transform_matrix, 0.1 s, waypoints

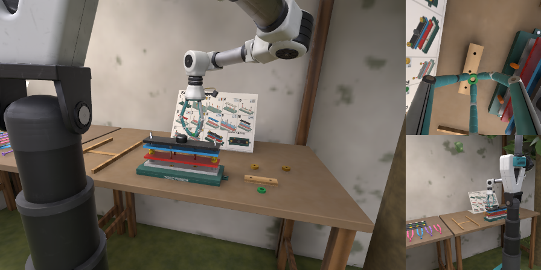R 491 -248 107, 1 -1 -100, -88 47 -1, 18, tips 0 -16 198, 14 8 199, -13 8 198. Base. Camera -339 -275 351, 96 -1 -29, 0 -100 4
matrix: -0.467 -0.884 0.009 0.491 -0.884 0.467 -0.006 -0.248 0.001 -0.011 -1.000 0.107; gripper: 0.018; thumb: 0.000 -0.016 0.198; index: 0.014 0.008 0.199; middle: -0.013 0.008 0.198
base: 0.000 0.000 0.000

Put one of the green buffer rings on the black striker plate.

matrix: -0.380 -0.925 -0.003 0.443 -0.925 0.380 -0.002 -0.192 0.003 0.002 -1.000 0.137; gripper: 0.003; thumb: 0.000 -0.007 0.195; index: 0.003 0.002 0.195; middle: -0.004 0.002 0.195
